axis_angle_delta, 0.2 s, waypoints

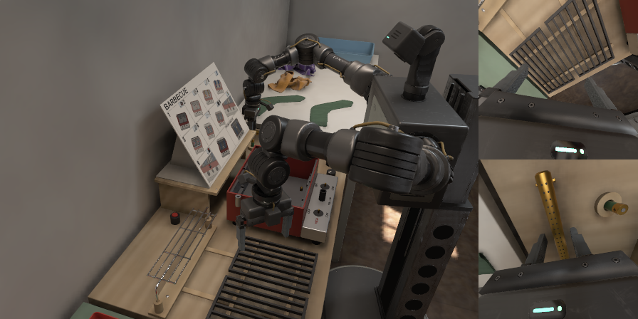R 545 -463 41, 0 0 -100, 17 99 0, 46. L 451 388 193, 0 0 -100, -87 -50 0, 110. Base. Camera 446 1085 859, 8 -84 -53, -99 -11 2

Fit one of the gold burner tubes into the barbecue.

right position: -0.1 0.0 -0.8; rotation: -0.44 -0.90 0.04 0.2
left position: 0.0 0.0 0.0
base: 0.0 0.0 0.0
